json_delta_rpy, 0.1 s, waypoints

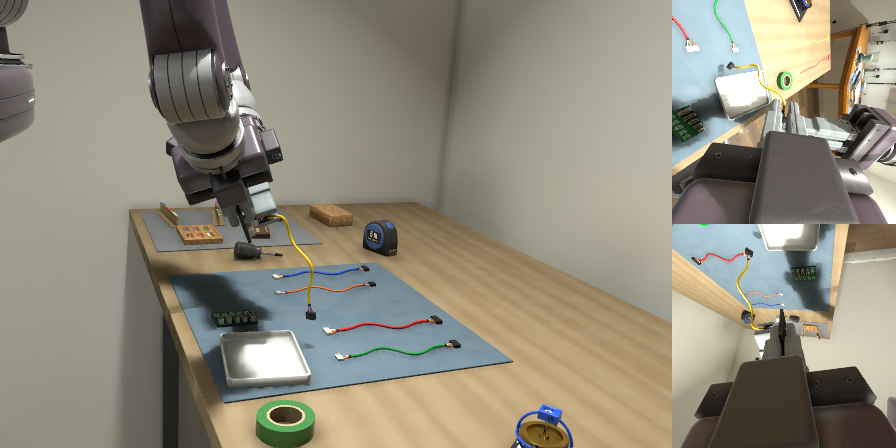R 422 -84 194, 25 67 -70, -94 0 -33, 8. L 457 -55 186, 23 -74 -63, -26 -67 69, 11. Camera 377 -860 387, 20 95 -25, 98 -19 7

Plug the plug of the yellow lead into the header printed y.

{"right": {"position": {"x": -0.1, "y": -0.1, "z": 0.2}, "rotation": {"roll": 0.0, "pitch": -0.1, "yaw": -0.1}, "grip": 0.00}, "left": {"position": {"x": 0.4, "y": 0.6, "z": 0.2}, "rotation": {"roll": 0.1, "pitch": 0.2, "yaw": 0.8}, "grip": 0.00}}
